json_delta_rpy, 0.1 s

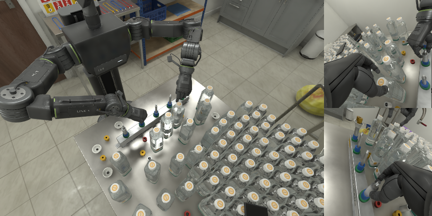R 451 -42 129, -15 13 -98, 66 75 0, 11, tips 12 22 105, 13 54 105, 6 37 53, -9 36 47, -18 35 43. L 525 121 248, -10 -10 -99, -75 67 0, 21, tips 13 -16 105, 13 -63 106, 5 -36 62, -8 -34 55, -18 -33 50. Base. Camera 831 -242 823, -43 38 -82, 64 77 3

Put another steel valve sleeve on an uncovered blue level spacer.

{"right": {"position": {"x": 7.4, "y": -3.7, "z": 17.8}, "rotation": {"roll": 1.2, "pitch": 0.4, "yaw": -4.7}, "grip": 0.23, "thumb": {"thumb_x": 0.9, "thumb_y": -5.2, "thumb_z": 0.0}, "index": {"index_x": -0.1, "index_y": 4.1, "index_z": 0.0}, "middle": {"middle_x": 0.0, "middle_y": -1.0, "middle_z": 3.1}, "ring": {"ring_x": 0.2, "ring_y": -0.2, "ring_z": 1.3}}, "left": {"position": {"x": -0.4, "y": 0.0, "z": 0.2}}}
